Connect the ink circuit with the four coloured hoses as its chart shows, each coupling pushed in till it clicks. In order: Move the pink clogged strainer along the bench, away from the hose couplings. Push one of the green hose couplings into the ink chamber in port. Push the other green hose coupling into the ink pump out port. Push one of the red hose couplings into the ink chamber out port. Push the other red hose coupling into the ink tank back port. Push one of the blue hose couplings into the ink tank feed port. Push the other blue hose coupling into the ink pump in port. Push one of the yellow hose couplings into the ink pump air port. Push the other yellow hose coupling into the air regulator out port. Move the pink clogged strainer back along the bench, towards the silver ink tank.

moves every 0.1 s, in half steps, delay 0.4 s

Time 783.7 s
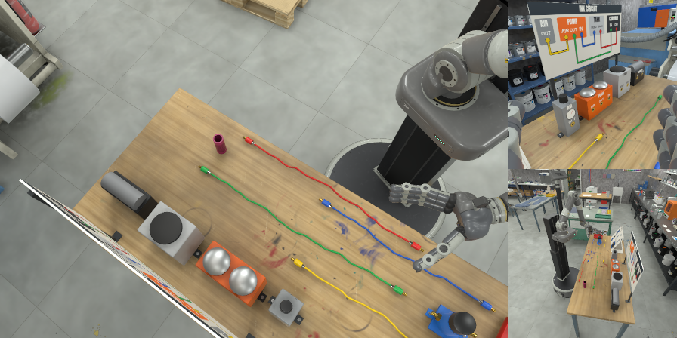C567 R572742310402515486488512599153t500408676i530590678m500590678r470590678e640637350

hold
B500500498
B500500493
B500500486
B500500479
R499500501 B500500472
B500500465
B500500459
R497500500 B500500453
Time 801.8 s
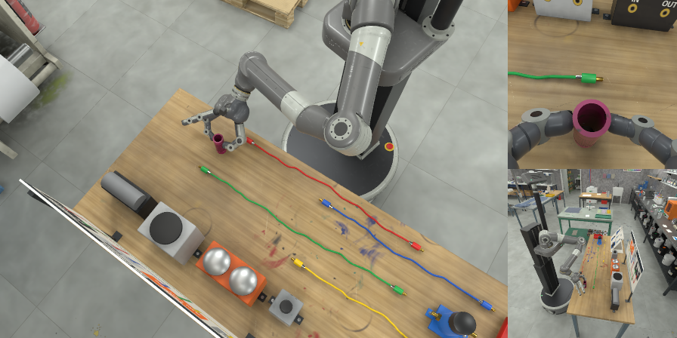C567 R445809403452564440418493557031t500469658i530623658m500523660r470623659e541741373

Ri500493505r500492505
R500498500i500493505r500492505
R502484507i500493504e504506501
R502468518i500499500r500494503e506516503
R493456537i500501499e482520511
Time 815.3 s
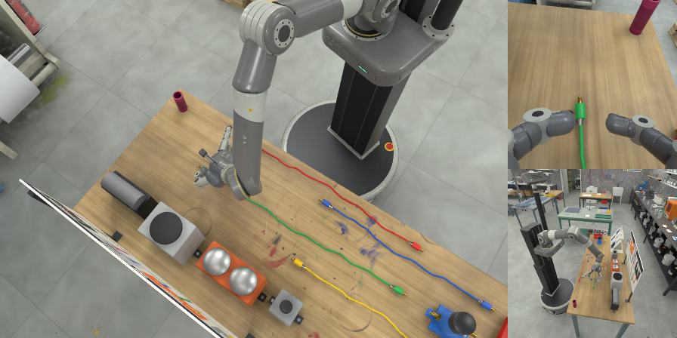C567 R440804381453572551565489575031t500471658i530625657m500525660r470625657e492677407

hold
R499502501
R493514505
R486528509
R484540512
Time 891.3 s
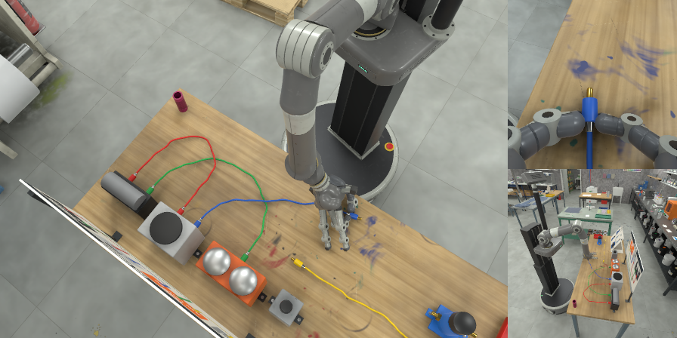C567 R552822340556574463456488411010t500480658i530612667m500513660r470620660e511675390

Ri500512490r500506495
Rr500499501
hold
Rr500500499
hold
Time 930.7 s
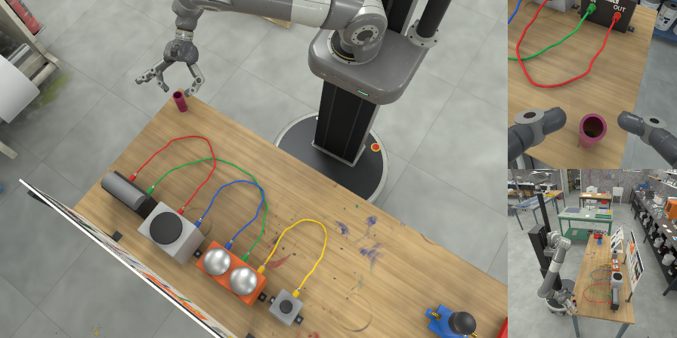C567 R410796447476564427404493526056t500459664i530625657m500538666r470625656e461678440

R500532500
R499518499
hold
hold
hold
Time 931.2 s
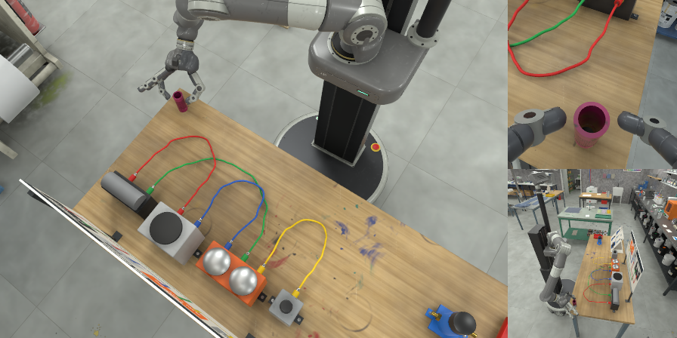C567 R408808446476564427404493526056t500459664i530625657m500538666r470625656e457687442

R501500499
hold
Rt500505494m500495494
hold
Rm500496496
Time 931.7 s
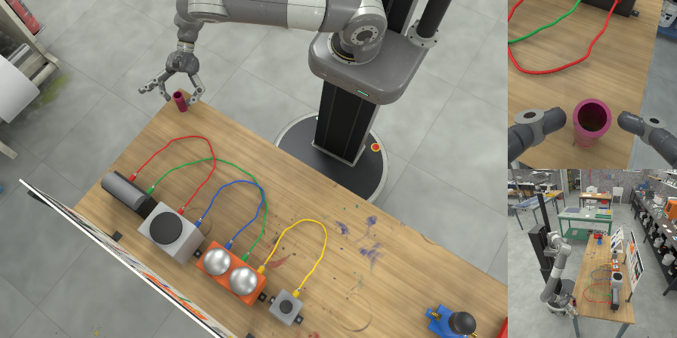C567 R408809446475564427404493526056t500459664i530625657m500538666r470625656e457689442

Rm500497499
Rt500501500m500495500
Rt500502501m500495500
Rm500495500
Rt500503501m500495500
Rt500507500m500495500
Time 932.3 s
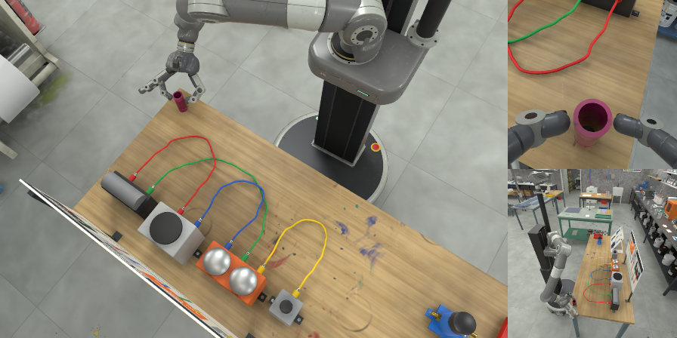C567 R408809446475564427404493526044t500464657i530625657m500532660r470625656e457689441

Rt500506500m500495500
Rt500502500m500499500
Rt500501498i500499501m500495497r500498502
Rt500504497i500495504m500490495r500493506
Rt500506497i500491508m500487494
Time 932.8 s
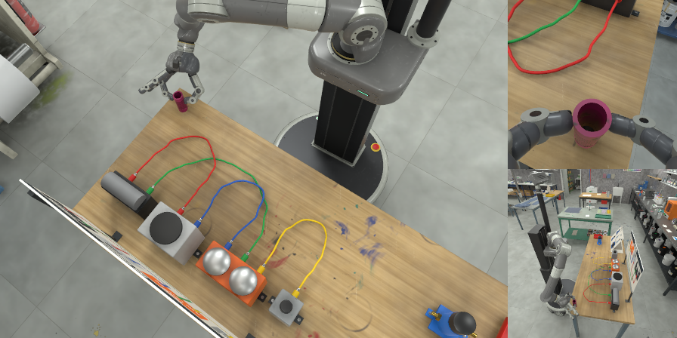C567 R408809446475564427404493526034t500468658i530625657m500525660r470625656e457689441

Rm500489495r500493506
Rt500508497i500492506m500488495r500492506
Ri500492506r500492506
Ri500492506r500492506
Rt500507498i500492505r500492505
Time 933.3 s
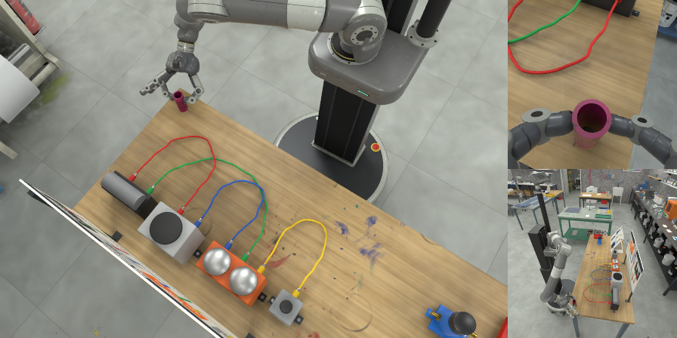C567 R408809446475564427404493526030t500470657i530619662m500523660r470619662e457689441

R503490503i500496502r500495504
R510474507
R525462499i500496502r500497502
R544454481i500493504r500499501
R555462458
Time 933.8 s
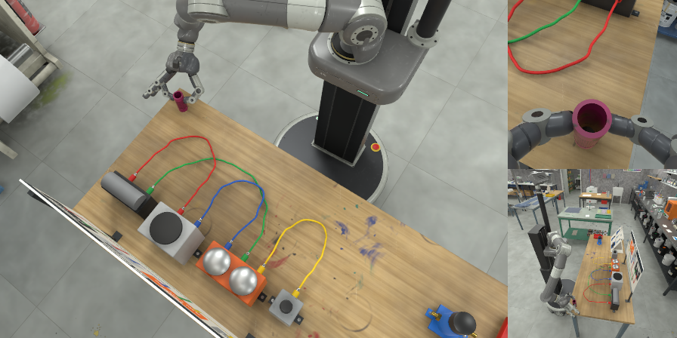C567 R408809446476564427404493526030t500470657i530606671m500523660r470607671e457689441

R561478436e519460447
R562492424i500497501r500502498e519470441
R562498421e519474444
R562498421i500498501r500501499e520476448
R562500421i500497501r500495502e521478451
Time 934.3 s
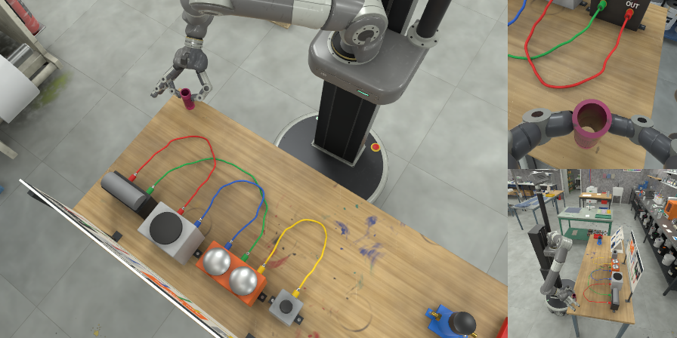C567 R419799440475564428404493527030t500470657i530600674m500523660r470606672e461678437

R562504421499498499500e521482451
R562510424r500494503e519490452
R554518433r500494503e514500458
R542530449r500494503
R527534468
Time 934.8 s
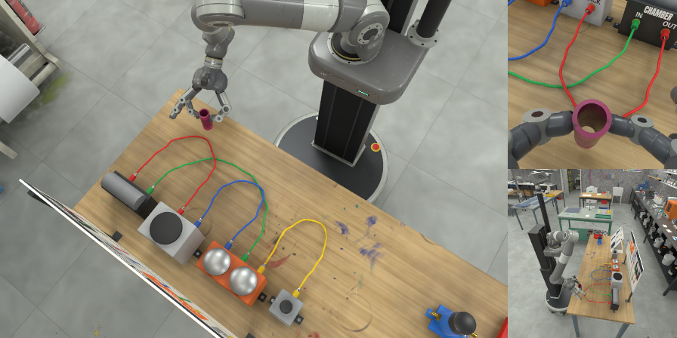C567 R434799421475564427404493527030t500470657i530597676m500523660r470605671e466670421

R514528485
R507522495
R501518499
R500512500
hold
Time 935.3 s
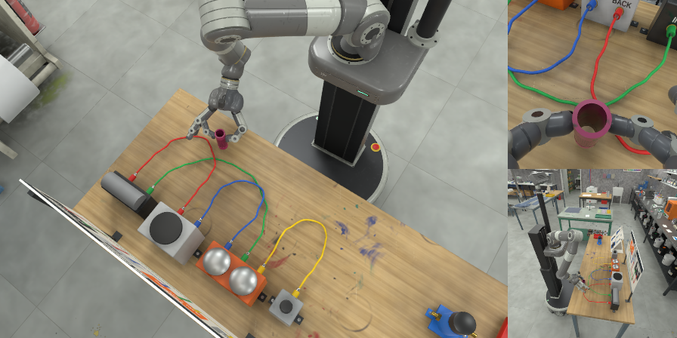C567 R447806404476564427404493526030t500470657i530595676m500523660r470596676e469672412

hold
R500500500t500505498m500491496
Rt500502499m500497499
Rt500499500m500501500
Rt500498500m500502500
Rt500497500m500503500
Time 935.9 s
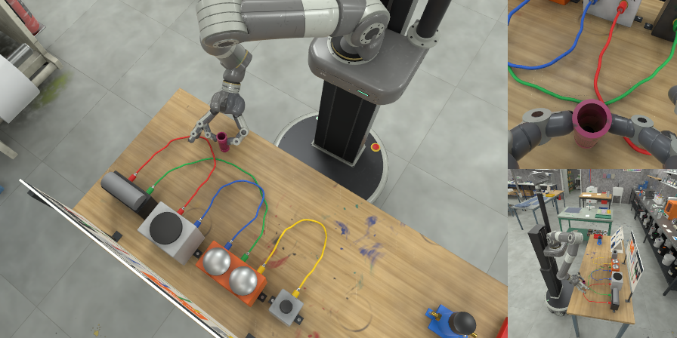C567 R448809404476564427404493526030t500470657i530595676m500523660r470595676e467676412

Rt500495500m500504499
Rt500491505i500514492m500513506r500514492
Rt500493505i500520489r500519489
Rt500495505i500520488m500508505r500522486
Rt500498502i500516489r500516489
Rt500500501i500511492r500510492
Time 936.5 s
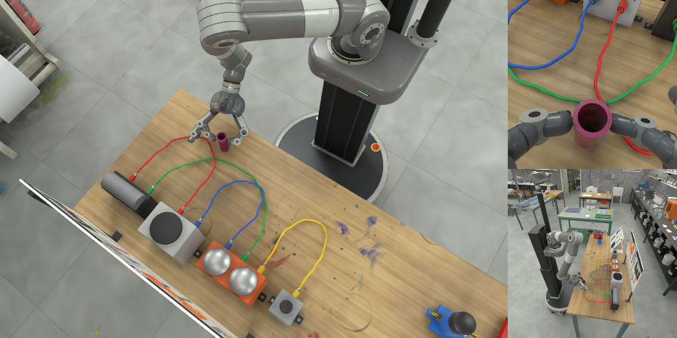C567 R448809404476564427404493526037t500467657i530595676m500527660r470595676e467676412

Ri500507494r500505495
Rr500502498
R500498500t500499500i500503497r500503497
R500494500r500503497
R500478500r500505496
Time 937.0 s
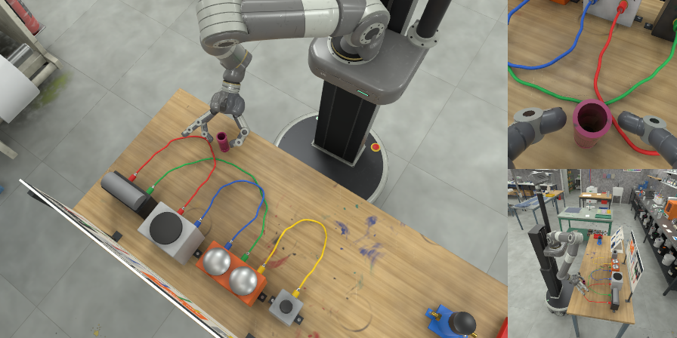C567 R448809404476564427404493526056t500460664i530622660m500538666r470623659e467676412

R500458500e521462489
R501432501e535440489
R503414503500500500500e548420495
R503406508e555414505
R503404514500500500500e558414510
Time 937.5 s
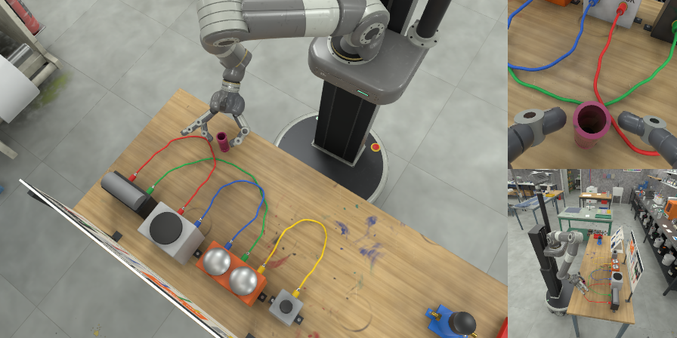C567 R448807404476564427404493526056t500459664i530622659m500538666r470620661e468674412

R505406518e562418516
R507412520e562428519
R505428518e555444517
R502448513e542460514
R500472506e520480508
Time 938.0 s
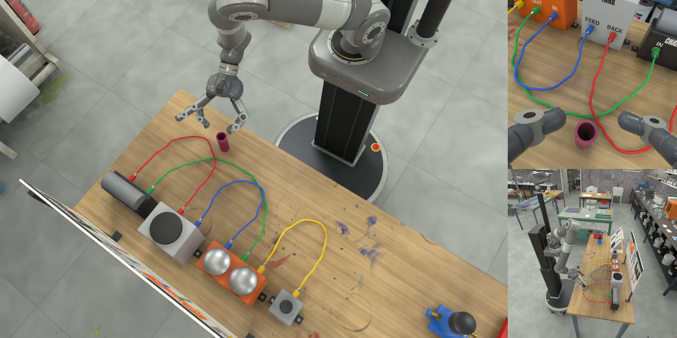C567 R449784406475564428404493527056t500459664i530622659m500538666r470623659e481653412

hold
hold
hold
hold
hold
